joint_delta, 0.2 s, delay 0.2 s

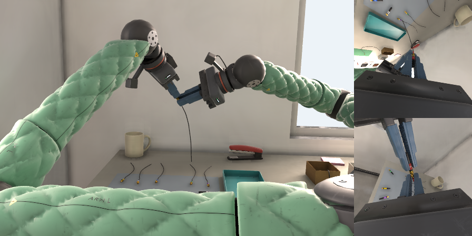R joints 94 43 -72 130 -130 68 17, 696 0 1075, 77 49 -42, 63 -44 64, 8. L joints 82 40 -49 115 -82 77 149, 693 32 1099, 21 -70 -68, 91 -11 40, 8. Torso joints 448. Camera -58 665 1202, 75 -64 -18, -65 -76 1

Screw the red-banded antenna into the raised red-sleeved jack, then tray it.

R515511505458667450385492 L487490517500493517061497
